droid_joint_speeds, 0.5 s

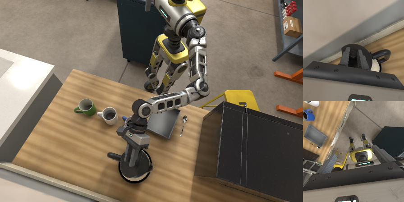R joints 155 5 -102 77 -26 101 -108, 277 34 487, 0 0 -100, 0 -100 0, 110. L joints 77 61 -61 70 -149 70 12, 604 599 283, 55 64 -54, 29 -75 -60, 23. Torso joints 482. Camera 598 642 912, -27 -33 -90, -88 47 9

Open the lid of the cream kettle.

[0.00, 0.00, 0.00, 0.02, 0.00, -0.01, 0.00, 0.00, 0.25, -0.29, -0.35, -0.26, -0.19, 0.23, -0.31, 0.82, 0.004]
